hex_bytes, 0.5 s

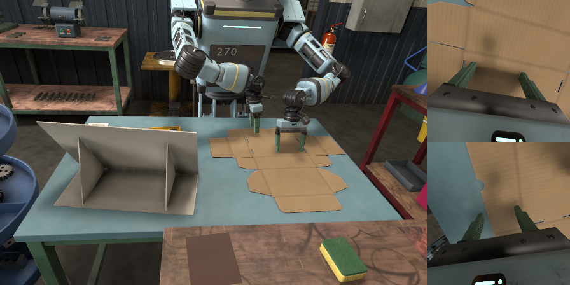R 223 603 1105, 14 99 -9, 13 -11 -99, 66. L 349 610 943, 4 95 -31, -99 0 -11, 94. Base. Camera 627, 3 53 84, 100 -6 0

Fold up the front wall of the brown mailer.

7F482E89B83F6AB85B66680080080080080080022E800800800
